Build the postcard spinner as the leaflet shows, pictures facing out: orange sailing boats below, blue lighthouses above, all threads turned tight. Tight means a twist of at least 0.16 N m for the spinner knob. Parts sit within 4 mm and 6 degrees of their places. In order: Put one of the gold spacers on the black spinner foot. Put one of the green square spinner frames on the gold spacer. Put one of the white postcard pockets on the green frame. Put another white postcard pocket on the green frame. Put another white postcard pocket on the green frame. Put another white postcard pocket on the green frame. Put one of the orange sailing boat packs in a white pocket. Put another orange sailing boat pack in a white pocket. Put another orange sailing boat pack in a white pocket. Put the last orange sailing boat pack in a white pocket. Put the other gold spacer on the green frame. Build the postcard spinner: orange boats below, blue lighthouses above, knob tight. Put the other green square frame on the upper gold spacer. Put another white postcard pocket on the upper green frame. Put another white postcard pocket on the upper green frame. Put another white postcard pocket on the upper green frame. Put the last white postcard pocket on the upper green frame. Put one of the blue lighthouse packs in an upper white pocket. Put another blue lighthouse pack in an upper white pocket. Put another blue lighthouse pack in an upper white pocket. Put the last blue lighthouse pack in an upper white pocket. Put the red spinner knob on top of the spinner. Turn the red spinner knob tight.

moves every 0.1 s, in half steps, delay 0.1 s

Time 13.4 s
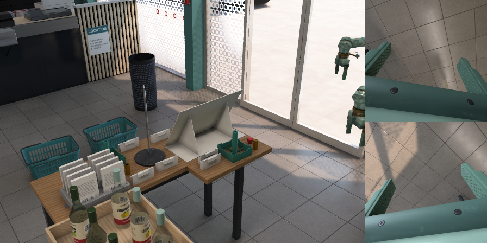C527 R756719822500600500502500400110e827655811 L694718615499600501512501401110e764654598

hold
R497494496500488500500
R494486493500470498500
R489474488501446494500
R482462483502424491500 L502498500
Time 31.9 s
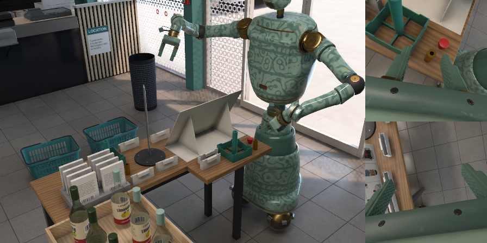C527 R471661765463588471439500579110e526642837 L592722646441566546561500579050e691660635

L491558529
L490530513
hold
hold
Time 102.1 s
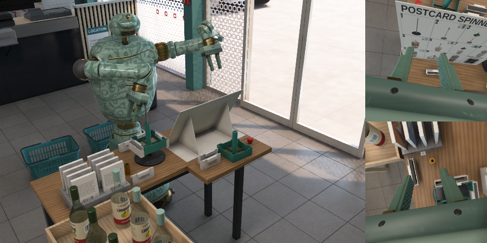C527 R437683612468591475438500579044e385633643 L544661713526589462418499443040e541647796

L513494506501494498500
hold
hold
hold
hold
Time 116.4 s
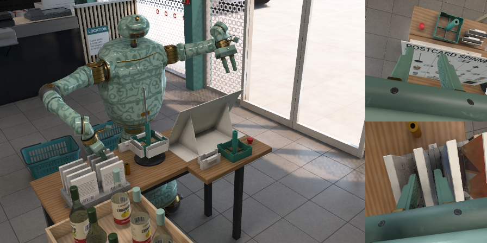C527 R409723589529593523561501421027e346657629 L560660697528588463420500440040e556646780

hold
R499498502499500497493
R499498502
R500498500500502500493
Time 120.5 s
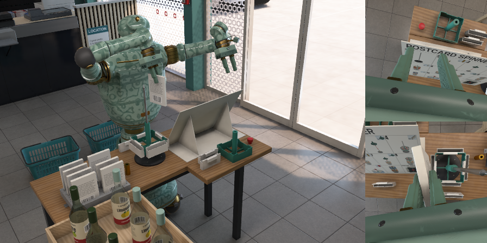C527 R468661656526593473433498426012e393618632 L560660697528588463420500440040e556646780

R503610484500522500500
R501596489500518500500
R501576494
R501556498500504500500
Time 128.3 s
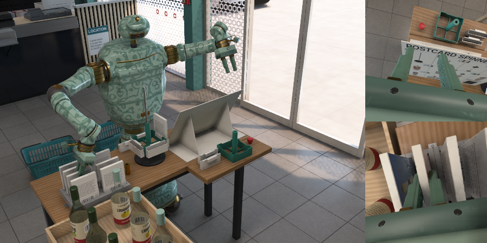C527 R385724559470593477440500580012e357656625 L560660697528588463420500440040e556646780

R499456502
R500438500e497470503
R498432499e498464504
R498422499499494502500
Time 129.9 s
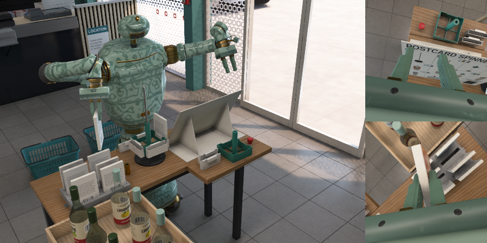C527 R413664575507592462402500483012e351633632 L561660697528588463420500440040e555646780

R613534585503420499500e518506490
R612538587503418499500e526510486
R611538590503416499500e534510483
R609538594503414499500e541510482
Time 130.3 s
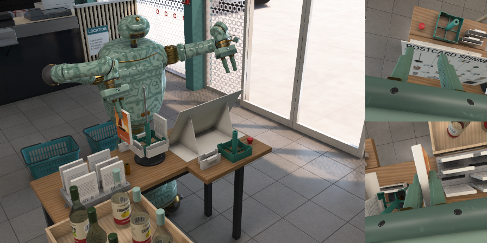C527 R437671593526593473428500430012e355634630 L560660697528588463420500440040e556646780

R606538595503410499500e553510480
R596538592503406499500e559512481
R585536589503404499500
R560530580503406499500
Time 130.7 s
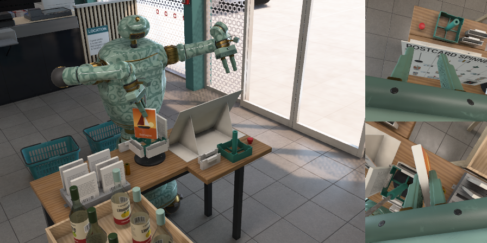C527 R458679611537593496486501401012e366635626 L561660697528588463420500440040e556646780

R538526570503408499500
R518532557503418499500
R509540544503432499500
R503546528502456501500
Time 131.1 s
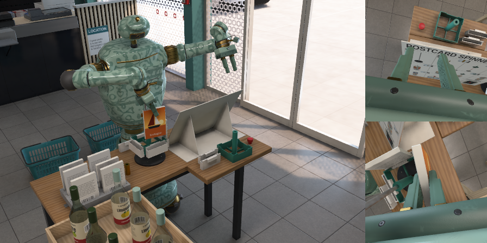C527 R465685625533593519547502412012e375638624 L561660697528588463420500440040e556646780

R500546513500478500500
R498530504
hold
hold
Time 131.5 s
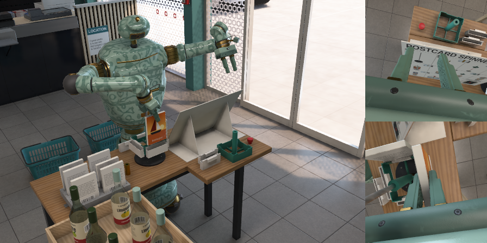C527 R465693627529592524560502420012e378643622 L561660697528588463420500440040e556646780

hold
R499506502
R498514504
R498518505
R498516505
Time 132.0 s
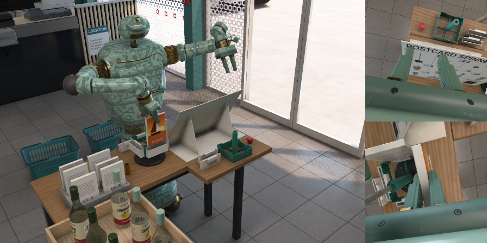C527 R465695628529592524560502420012e378644622 L561660697528588463420500440040e556646780

R498518505
R496518505
R497524503
R499532502
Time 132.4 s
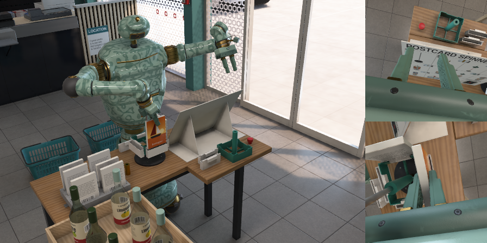C527 R465699629529592524560502420012e377645622 L561660697528588463420500440040e556646780

R500538500
R500538500
R497532501
R497524501
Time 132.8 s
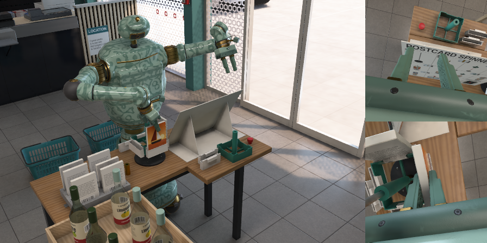C527 R465707628529593524560502420012e378649621 L561660697528588463420500440040e556646780

R499512502
hold
R500500500500498500500
hold
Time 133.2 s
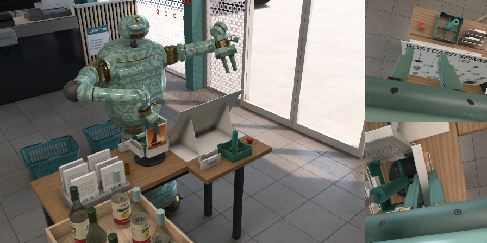C527 R465709629529592524560502420012e378651621 L560660697528588462420500440040e556646780

R499500502500500500500
R499500502
hold
R500502500500500500514
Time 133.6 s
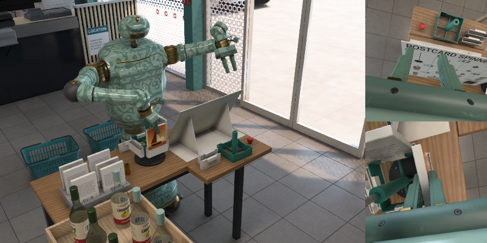C527 R465709629529592525560502420012e377651621 L560660697528588463420500440040e556646780

hold
hold
hold
R499494502
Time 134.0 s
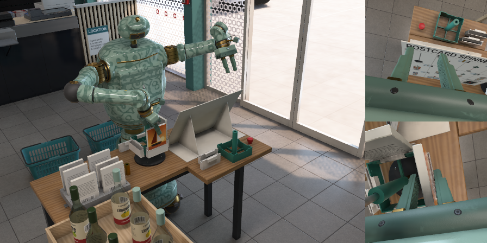C527 R465710628529592525560502420026e378651621 L561660697528588463420500440040e556646780

R499474502e499484502
R498454499e498472504
R494444495
R487448485499500502500
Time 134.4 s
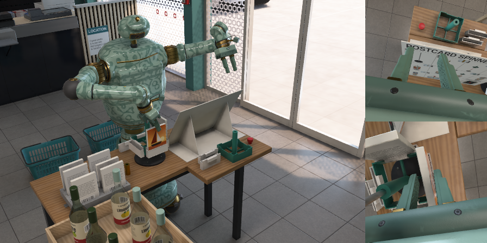C527 R465703628529592525560502420026e377648622 L561660697528588462420500440040e556646780

R464462455496500505500
R441480422494500508500
R422492401491500509500
R414498390491500511500
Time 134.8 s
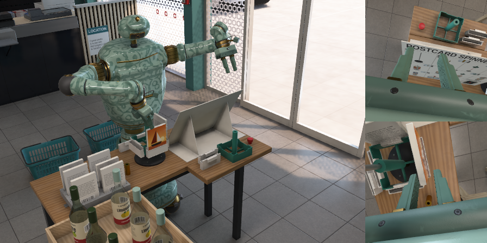C527 R456697617526594522560502420026e373644623 L561660697528588462420500440040e556646780

R410502384490500513500
R409502381490500513500
R408506383488500512500
R411512387488498512500
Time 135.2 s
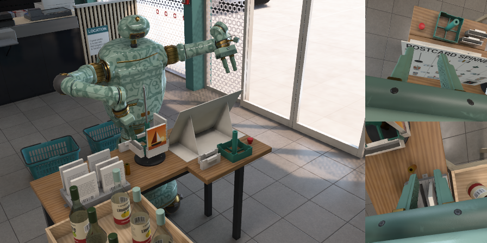C527 R437697593519597515560501420026e367643624 L561660697528588462420500440040e556646780

R419526399490498513500
R435538417491500511500
R460550449
R481552478
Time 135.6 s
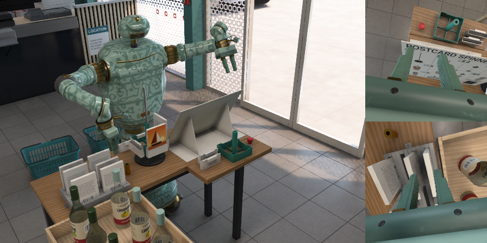C527 R422703573512599509560500420026e369644623 L561660697528588462420500440040e556646780

R494534493
R499512497497500501500
hold
hold
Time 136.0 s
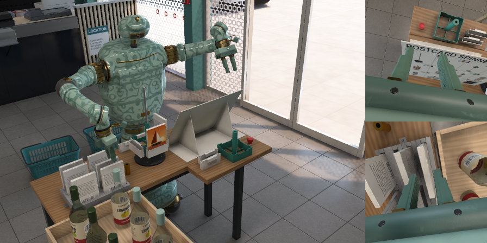C527 R421709572511599508560500420026e369648623 L560660697528588462420500440040e556646780

R499518502
R501538503
R501550503
R499554502e506518496
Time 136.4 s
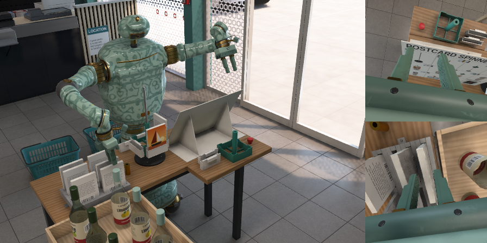C527 R421714572511599508560500420026e369649622 L560660697528588462420500440040e556646780

R499552502
R499544502501500498500
R499526502
R500508500
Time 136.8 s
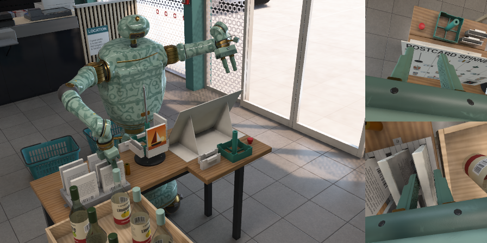C527 R421725572511599509560500420026e370654622 L560660697528588462420500440040e555646780

hold
R499498502500500500493
hold
R500498500500500500493
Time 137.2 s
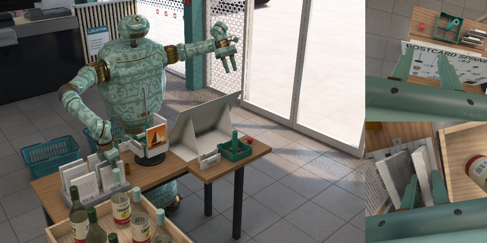C527 R421725572512599509560500420019e370654622 L561660697528588462420500440040e555646780

hold
R499498502500500500497
R499498502
R500498500500500500497
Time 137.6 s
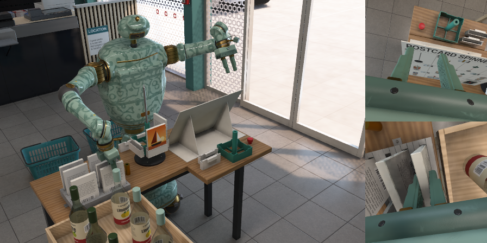C527 R421725572511599509560500420012e370654622 L561660697528588463420500440040e555646780

R500498500500500500497
R499498502500500500497
R499498502500500500497
R500498500500500500497
R500498500500500500497
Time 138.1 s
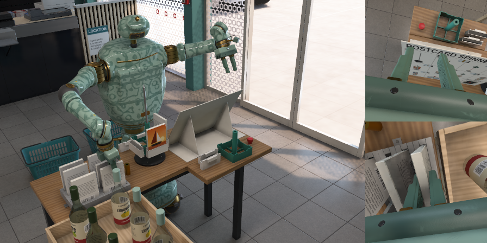C527 R421725572511599509560500420012e371654622 L560660697528588463420500440040e555646780

R499498502500500500497
R499498502500500500497
R499498502500500500497
R500498500500500500497
R500498500500500500497
R499498502500500500504
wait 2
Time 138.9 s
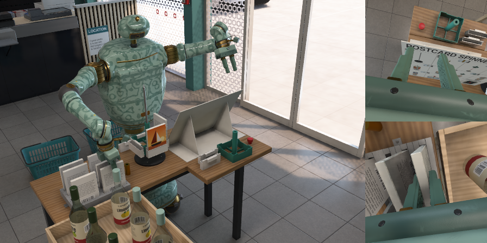C527 R421725572511599509560501420012e371654622 L561660697528588463420500440040e555646780

R500478500
R500456500
R499440502
R501432503500496500500
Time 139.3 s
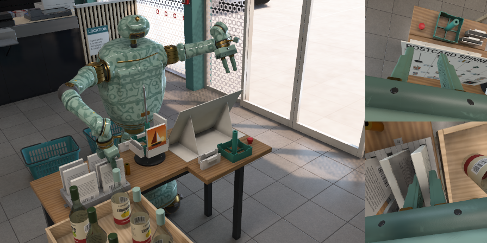C527 R421721572511599509560501420012e370652622 L561660697528588463420500440040e555646780

R514432513500484500500
R531436528499470502500
R551434552497446501500
R563432575498426499500
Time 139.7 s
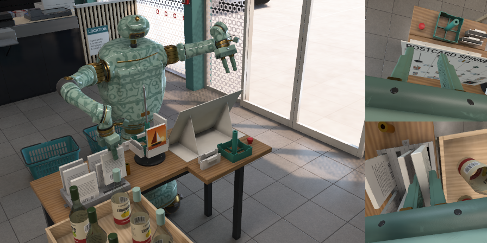C527 R424708575510599510569500427012e371646623 L560660697528588463420500440040e555646780

R551442600501418498500
R534458619503416499500
R513472629503416499500
R500476634502418501500
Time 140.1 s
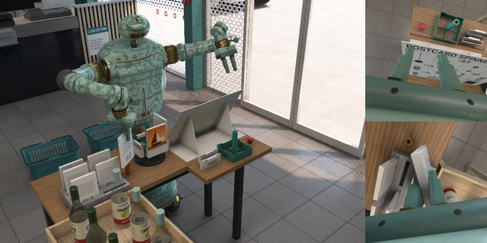C527 R435696594504599513597499476012e371638624 L561660697528588463420500440040e555646780

R495472632502418501500
R495466625503416499500
R495476603503428499500
R495494577503446499500
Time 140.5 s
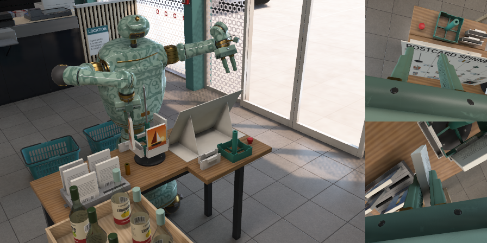C527 R435690621497599513593498536012e366633627 L560660697528588463420500440040e555646780

R497518545503468499500
R499534522502486501500
R499528506502496501500
R499510502
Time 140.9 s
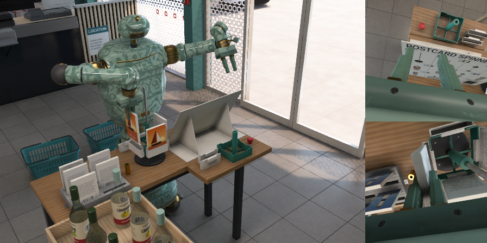C527 R434693632493599512580498560012e366633627 L560660697528588463420500440040e555646780

hold
hold
R501506503
R503514503
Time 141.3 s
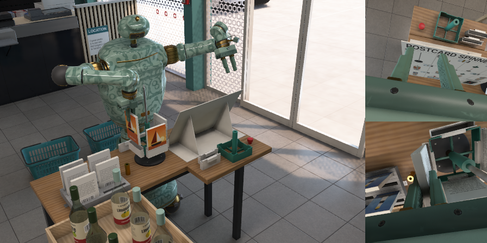C527 R434694632493599513580498560012e366634626 L560660697528588462420500440040e555646780

R505518504501498498500e505504498
R505518504e505504498
R503516503e505504498
R501518503
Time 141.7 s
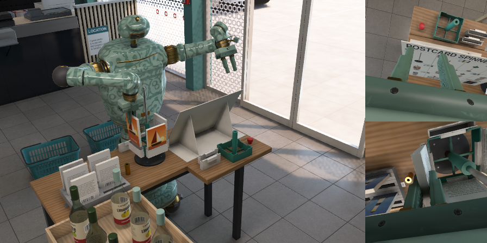C527 R435698633494599513579497561012e367635626 L561660697528588463420500440040e556646780

R501528503
R502534501
R500538500
R500536500
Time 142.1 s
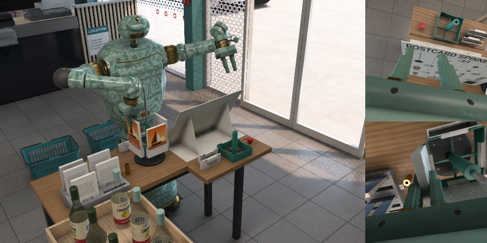C527 R435703633494599513580497561012e368637625 L560660697528588463420500440040e556646780

R499530502
R499522502
R499512502
hold
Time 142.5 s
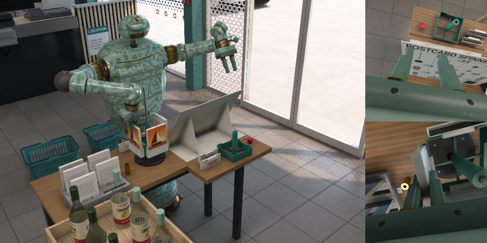C527 R435710633494599513580497561012e369640624 L560660697528588463420500440040e556646780

R499500502
hold
hold
hold
